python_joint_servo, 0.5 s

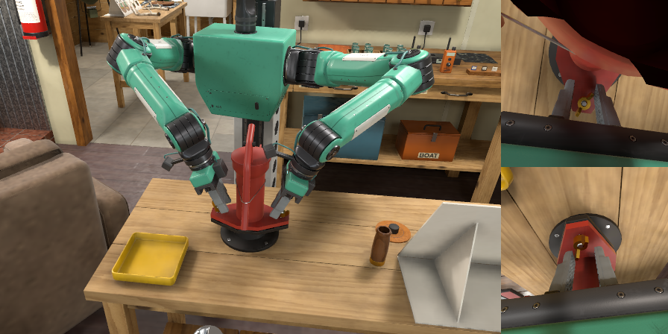R joints 106 -3 -119 57 -38 60 123, 679 148 84, -8 40 -91, -98 -18 1, 28. L joints 113 49 -122 89 -55 60 126, 661 275 84, 8 -41 -91, -98 -18 -1, 28. Torso joints 520. Base. Camera 1452 444 677, -83 -25 -51, -29 96 1
right.servo_j([1.854, -0.054, -2.081, 1.000, -0.668, 1.052, 2.155])
right.gripper.move(0.028)
left.servo_j([1.970, 0.859, -2.125, 1.547, -0.957, 1.054, 2.203])
left.gripper.move(0.028)
torso.move(0.520)
base.move(0.000, 0.000, 0.000)

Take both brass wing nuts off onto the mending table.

right.servo_j([1.850, -0.060, -2.078, 0.983, -0.667, 1.061, 2.149])
right.gripper.move(0.000)
left.servo_j([1.974, 0.862, -2.124, 1.557, -0.958, 1.053, 2.210])
left.gripper.move(0.000)
